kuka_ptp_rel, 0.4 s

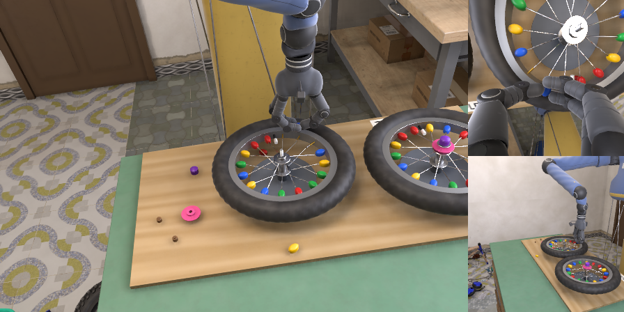R joints 83 23 -116 115 -67 -19 -71, 564 -39 113, 2 -2 -100, -32 -95 1, 2, tips 0 -15 159, 15 4 158, -15 16 161. Torso joints 879. Camera 1360 -312 789, -74 9 -67, 22 97 -11

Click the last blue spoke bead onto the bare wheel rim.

PTP_REL {A1 -0.17, A2 -0.04, A3 -0.03, A4 -0.30, A5 0.10, A6 -0.06, A7 -0.25}
GRIP(0.0)
